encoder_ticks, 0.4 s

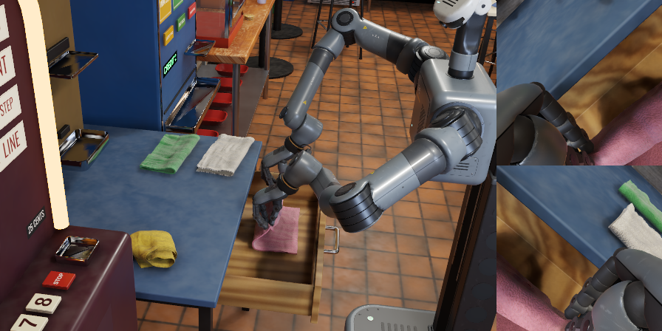R joints 96 57 -121 108 -135 40 -83, 511 -148 731, -6 0 -100, 100 5 -6, 0, tips 15 37 124, 24 52 125, 6 52 125, -13 47 121. L joints 53 49 -86 115 23 -69 88, 510 50 727, -6 3 -100, -99 9 6, 0, tips 16 -36 124, 24 -52 125, 6 -51 125, -13 -48 121. Torso joints 573. Base. Camera 403 1498 1705, 10 -87 -48, -99 -14 3
3141,2694,670,3279,518,2501,1107,0,15,37,124,24,52,125,6,52,125,-13,47,121,2656,2605,1072,3355,2304,1266,3054,0,16,-36,124,24,-52,125,6,-51,125,-13,-48,121,573,0,0,2048

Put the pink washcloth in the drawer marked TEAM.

3116,2676,664,3268,523,2496,1106,0,21,73,107,22,29,114,6,41,120,-13,47,121,2638,2594,1062,3345,2308,1272,3056,0,22,-72,107,22,-29,115,6,-40,119,-12,-49,121,573,0,0,2048
